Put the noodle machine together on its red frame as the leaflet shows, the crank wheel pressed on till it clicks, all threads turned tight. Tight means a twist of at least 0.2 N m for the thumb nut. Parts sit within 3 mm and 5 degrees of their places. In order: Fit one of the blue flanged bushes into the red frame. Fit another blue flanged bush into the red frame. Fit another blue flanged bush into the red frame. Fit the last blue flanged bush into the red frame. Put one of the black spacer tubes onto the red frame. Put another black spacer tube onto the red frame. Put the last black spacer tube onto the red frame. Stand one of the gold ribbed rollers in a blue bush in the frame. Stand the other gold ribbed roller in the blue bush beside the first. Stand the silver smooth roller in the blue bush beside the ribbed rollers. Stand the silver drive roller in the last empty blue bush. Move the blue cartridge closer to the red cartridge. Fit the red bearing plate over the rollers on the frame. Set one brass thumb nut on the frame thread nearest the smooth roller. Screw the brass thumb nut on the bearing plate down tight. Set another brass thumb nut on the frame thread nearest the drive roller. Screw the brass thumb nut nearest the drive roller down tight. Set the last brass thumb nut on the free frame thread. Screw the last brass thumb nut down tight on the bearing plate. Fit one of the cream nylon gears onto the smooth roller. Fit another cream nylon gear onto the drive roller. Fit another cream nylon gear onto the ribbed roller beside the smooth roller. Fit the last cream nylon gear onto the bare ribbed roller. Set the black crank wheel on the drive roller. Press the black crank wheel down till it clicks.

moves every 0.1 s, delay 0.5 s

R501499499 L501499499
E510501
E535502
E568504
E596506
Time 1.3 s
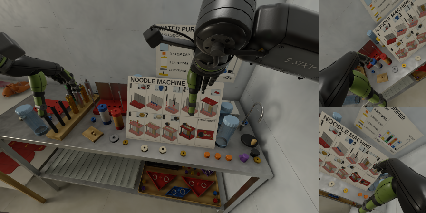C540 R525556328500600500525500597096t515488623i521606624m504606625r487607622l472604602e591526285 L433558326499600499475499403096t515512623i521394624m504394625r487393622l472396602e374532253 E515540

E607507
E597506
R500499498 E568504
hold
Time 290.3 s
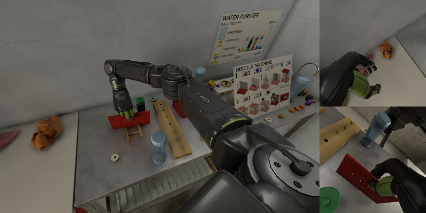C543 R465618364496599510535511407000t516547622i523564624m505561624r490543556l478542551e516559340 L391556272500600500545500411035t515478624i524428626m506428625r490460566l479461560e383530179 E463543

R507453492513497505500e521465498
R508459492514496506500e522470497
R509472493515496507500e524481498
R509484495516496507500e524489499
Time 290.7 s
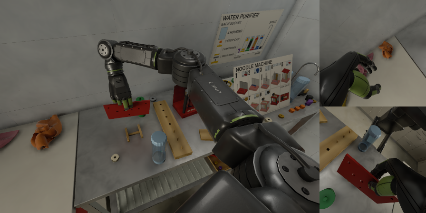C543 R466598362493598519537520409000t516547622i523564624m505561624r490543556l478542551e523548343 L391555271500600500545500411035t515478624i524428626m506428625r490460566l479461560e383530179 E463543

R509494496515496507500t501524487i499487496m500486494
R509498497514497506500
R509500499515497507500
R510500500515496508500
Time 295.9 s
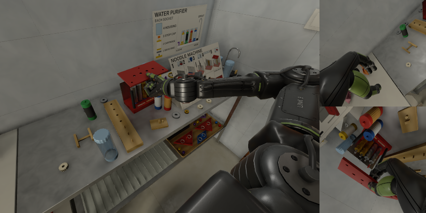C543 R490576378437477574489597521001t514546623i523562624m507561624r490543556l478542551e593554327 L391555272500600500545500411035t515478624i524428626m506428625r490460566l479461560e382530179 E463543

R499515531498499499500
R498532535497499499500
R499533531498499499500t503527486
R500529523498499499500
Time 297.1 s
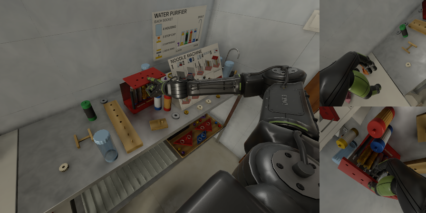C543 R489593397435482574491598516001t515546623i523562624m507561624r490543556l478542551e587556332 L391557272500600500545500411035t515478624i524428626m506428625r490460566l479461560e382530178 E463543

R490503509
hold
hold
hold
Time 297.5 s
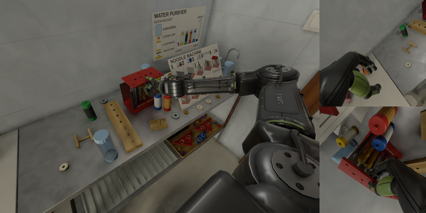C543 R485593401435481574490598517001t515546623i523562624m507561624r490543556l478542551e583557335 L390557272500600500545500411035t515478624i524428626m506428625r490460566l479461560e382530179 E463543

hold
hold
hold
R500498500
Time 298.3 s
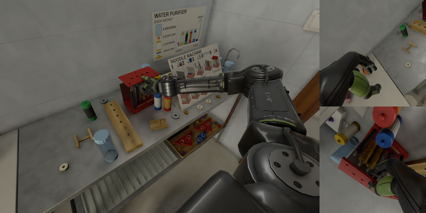C543 R481595406436480574490598518001t515546623i523562624m507561624r490543556l478542551e577558338 L391557272500600500545500411035t515478624i524428626m506428625r490460566l479461560e382530179 E463543

R500504499
R500510498t504526486m498486494
R500512498
R501510499
R501506499
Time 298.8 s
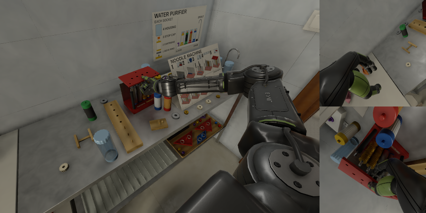C543 R481596406436480574490598518001t515546623i523562624m507561624r490543556l478542551e577558338 L391557272500600500545500411035t515478624i524428626m506428625r490460566l479461560e382530179 E463543

hold
hold
hold
hold
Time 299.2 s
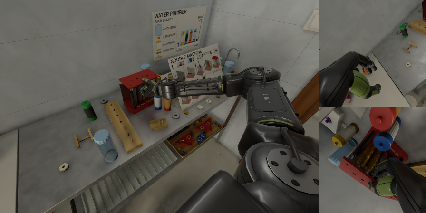C543 R481599406436480574490598518001t515546623i523562624m505561624r490543556l478542551e577560338 L391557272500600500545500411035t515478624i524428626m506428625r490460566l479461560e382530179 E463543

R500492499
R500486499
R500483499
R501484498
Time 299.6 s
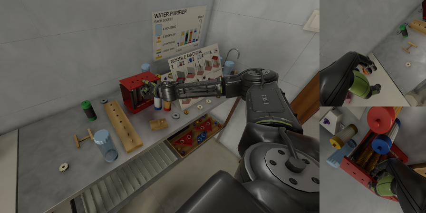C543 R481601406436480574490598518001t515546623i523562624m505561624r490543556l478542551e577561338 L391557272500600500545500411035t515478624i524428626m506428625r490460566l479461560e382530179 E463543

R501489499
hold
hold
Rt502527485
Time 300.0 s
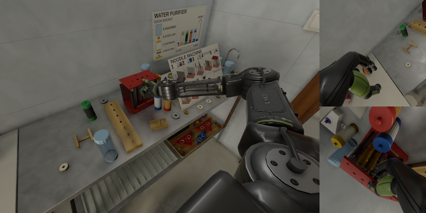C543 R481599406436480574490598518001t515546623i523562624m505561624r490543556l478542551e577560338 L391557272500600500545500411035t515478624i524428626m506428625r490460566l479461560e383530178 E463543

R500498499501500500500
R499498499503501498500
R498499499506502497500
hold
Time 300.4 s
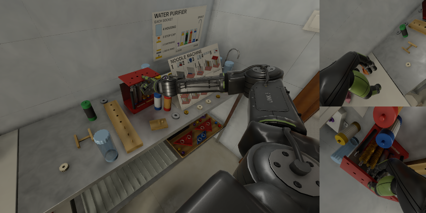C543 R481595406436480574490598518001t515546623i523562624m505561624r490543556l478542551e578558338 L391557272500600500545500411035t515478624i524428626m506428625r490460566l479461560e382530179 E463543

R500499498502501499500
hold
hold
hold
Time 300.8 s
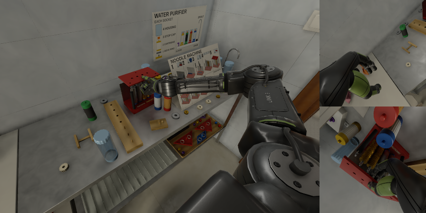C543 R481595406436480574492598519001t515546623i523562624m505561624r490543556l478542551e577558338 L391557272500600500545500411035t515478624i524428626m506428625r490460566l479461560e382530179 E463543

hold
hold
R501497499
hold
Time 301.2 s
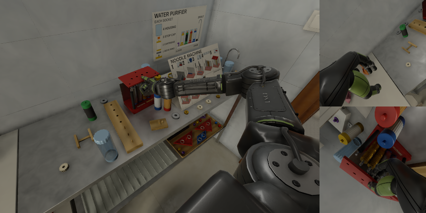C543 R480596406437479574495597523001t515546623i523562624m505561624r490543556l478542551e576559338 L391557272500600500545500411035t515478624i524428626m506428625r490460566l479461560e383530179 E463543

hold
hold
R500504499500499501500
R500510499499499501500
R500513499
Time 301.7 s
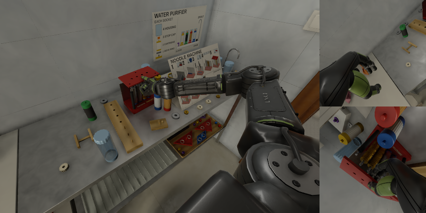C543 R480596406437479574495597523001t515546623i523562624m505561624r490543556l478542551e576559338 L391557272500600500545500411035t515478624i524428626m506428625r490460566l479461560e383530179 E463543

R501511499
R501506498
hold
hold
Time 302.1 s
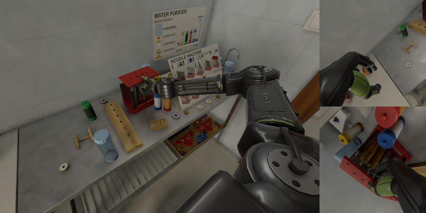C543 R481596406436479574494597523001t515546623i523562624m505561624r490543556l478542551e576559338 L391557272500600500545500411035t515478624i524428626m506428625r490460566l479461560e382530179 E463543

hold
R500499500
R500501501501500501500
R500503500
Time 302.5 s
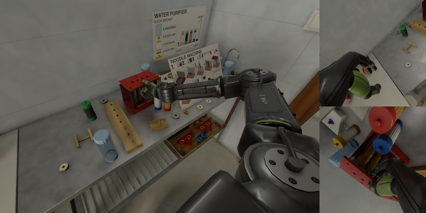C543 R481602405436479574494597522001t515546623i523563624m505561624r490543556l478542551e576561338 L391557272500600500545500411035t515478624i524428626m506428625r490460566l479461560e383530178 E463543

R501503499
R501503499
R500503499
R500501499
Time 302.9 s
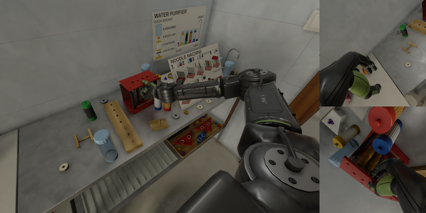C543 R481602406436479574494597522001t515546623i523563624m505561624r490543556l478542551e576562338 L391557272500600500545500411035t515478624i524428626m506428625r490460566l479461560e382530179 E463543

hold
hold
R501499499
hold
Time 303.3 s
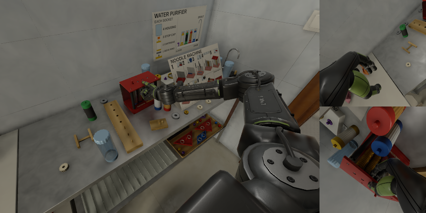C543 R481604406436479574493597522001t515546623i523563624m505561624r490543556l478542551e575563338 L391557272500600500545500411035t515478624i524428626m506428625r490460566l479461560e383530179 E463543

R501500498500500499500t501527485m500487494
hold
R501499498501500500500
hold
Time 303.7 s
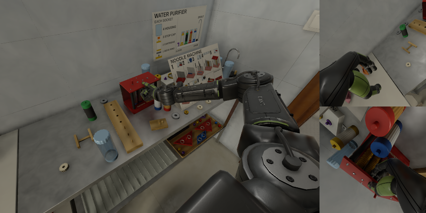C543 R481605406436479574493597522001t515546623i523563624m505561624r490543556l478542551e575563338 L391557272500600500545500411035t515478624i524428626m506428625r490460566l479461560e383530179 E463543

R501499499
hold
R500499499
R499500499
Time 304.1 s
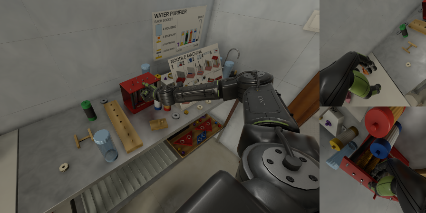C543 R481605406436480574494597522001t515546623i523563624m505561624r490543556l478542551e575563338 L391557272500600500545500411035t515478624i524428626m506428625r490460566l479461560e383530179 E463543

hold
R499499500
hold
R500499499
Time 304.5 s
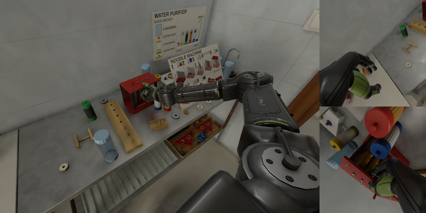C543 R481605406436479574494597523001t515546623i523563624m505561624r490543556l478542551e575563338 L391557272500600500545500411035t515478624i524428626m506428625r490460566l479461560e383530179 E463543

hold
hold
R500498499
R501499499
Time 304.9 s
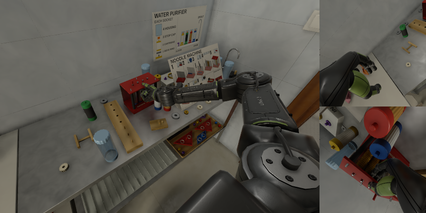C543 R480606406436479574494597523001t514546623i523563624m505561624r490543556l478542551e574564338 L391557272500600500545500411035t515478624i524428626m506428625r490460566l479461560e382530179 E463543

R501500498
R501500499
R500500499
hold
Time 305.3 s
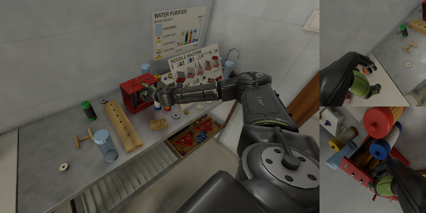C543 R480606406436479574494597523001t514546623i523563624m505561624r490543556l478542551e574564338 L391557272500600500545500411035t515478624i524428626m506428625r490460566l479461560e382530179 E463543

hold
hold
Rt500514494i499494499m500494498
Rt500501500i500500501m500500501
Rt500498500i500502500m500502500
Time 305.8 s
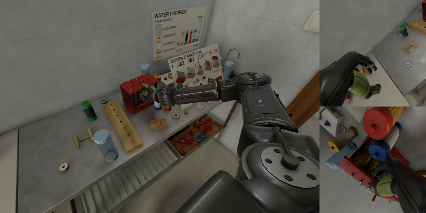C543 R480607406436479574494597523001t514546623i523563624m505561624r490543556l478542551e574564339 L391557272500600500545500411035t515478624i524428626m506428625r490460566l479461560e382530179 E463543

Rt500497500i500504500m500504500
Rt500484500i500512500m500512500r500499502l500499501
Rt500468499i501522501m500520501r500498505l501497503
Rt500474500i501516501m501514501r500499504l500499504
Rt500486500i500505500m501505500r500497504l500499503
R501499499r500498504l500499505
Ri500497500
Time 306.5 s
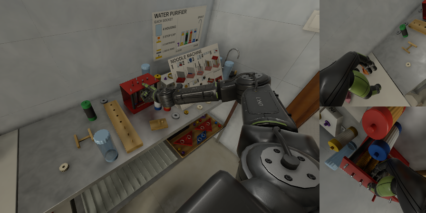C543 R480607406436479574494597523007t515543624i523565624m505563624r490543556l478542551e574565339 L391557272500600500545500411035t515478624i524428626m506428625r490460566l479461560e382530179 E463543

Rr500500502l501500504
Ri500498500r500500502
hold
hold
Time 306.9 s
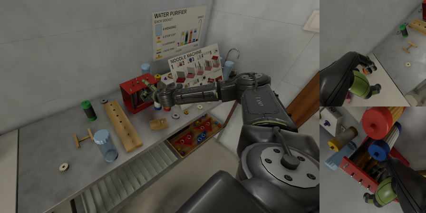C543 R480607406436479574494597523052t515515624i524583625m506580625r490541561l478540555e574565339 L391557272500600500545500411035t515478624i524428626m506428625r490460566l479461560e382530179 E463543

R503499496r500501501
R506498492
R510498487
R515498483
R516497480
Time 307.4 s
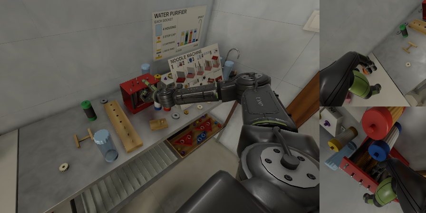C543 R481607406436479574494597523050t515514624i524579625m506579625r490540565l479539560e574565339 L391557272500600500545500411035t515478624i524428626m506428625r490460566l479461560e382530179 E463543

R516493480
R513486483500500500500
R510479487
R506481492
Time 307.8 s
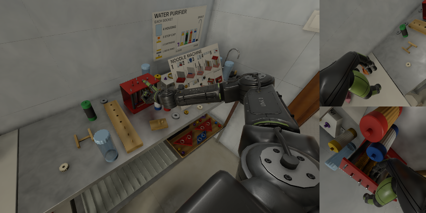C543 R483607403436479574494597523050t515514624i524579625m506579625r490540566l479539560e577564337 L391557272500600500545500411035t515478624i524428626m506428625r490460566l479461560e383530179 E463543

R503489496
hold
hold
hold
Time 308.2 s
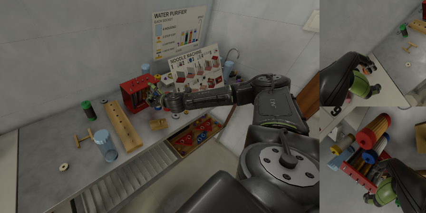C543 R489605395436479574494597522050t515514624i524579625m506579625r490540566l479539560e585563333 L391557272500600500545500411035t515478624i524428626m506428625r490460566l479461560e382530179 E463543

hold
R501486499495505503500t500505500i500495500m500496500
R503473497490509507500e500487501
R507468494488511509500t500505500i500495500m500496500e504486498
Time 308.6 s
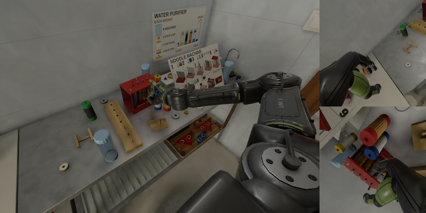C543 R491600393436479574494597522050t515514624i524579625m506579625r490540566l479539560e588561332 L390557272500600500545500411035t515478624i524428626m506428625r490460566l479461560e382530179 E463543

R512472492488512508500t501504500i500499500
R518479490488512508500t501514497i499494499m500494498r500500498l500500498
R523485489488512509500t501506499i500497500m500497500r500500499l500500499
R526492488488512509500t500497501i500500501m500500501r500500501l500499500
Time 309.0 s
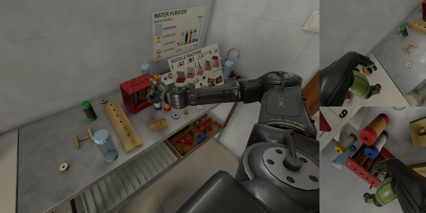C543 R491596393440481578492598518045t515517624i524577625m506577625r490540566l479539560e587560332 L391557272500600500545500411035t515478624i524428626m506428625r490460566l479461560e382530179 E463543

R527498488488511508500l500500501
R527502488488511508500i500502500l500500501
R527503488488512509500t500498500
R527504488488512508500
